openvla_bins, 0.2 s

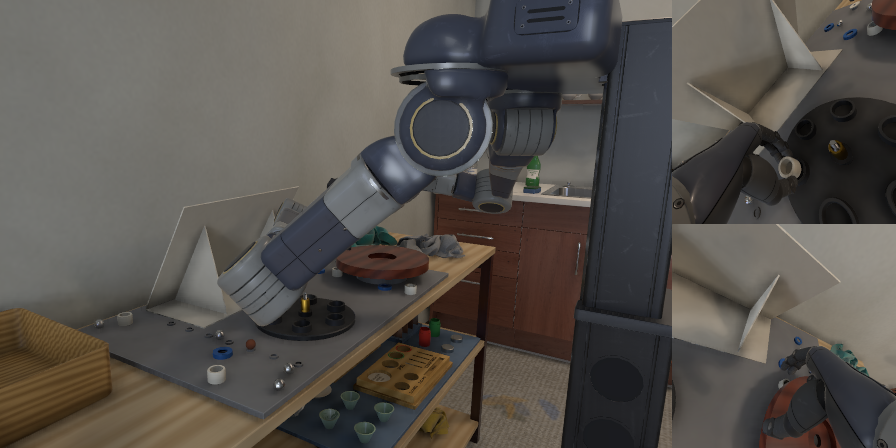R 4 48 1328, -1 98 20, -62 -16 77, 74, tips 15 2 125, 23 91 125, 6 92 125, -10 40 66, -21 39 60. L -139 173 1075, -1 98 20, 63 16 -76, 24, tips 15 -27 124, 24 -66 125, 6 -66 125, -10 -43 55, -22 -42 51. Base. Camera 455, 1 -98 -20

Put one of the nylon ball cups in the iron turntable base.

128 128 128 128 128 128 198 128 128 128 128 128 128 128 128 128 128 128 128 128 128 128 128 135 130 128 128 128 25 128 128 128 128 128 128 128 128 128 128 128 128 128 128 128 128 128 128
